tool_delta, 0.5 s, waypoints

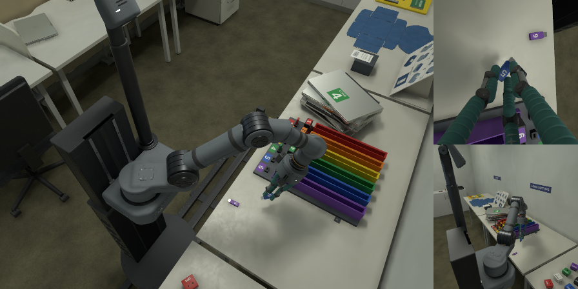R 215 1101 596, -37 92 -11, -92 -38 -6, 21. Base. Camera 1192, 0 79 61, 100 0 0

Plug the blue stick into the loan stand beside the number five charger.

R436505440550503529479 B500500500
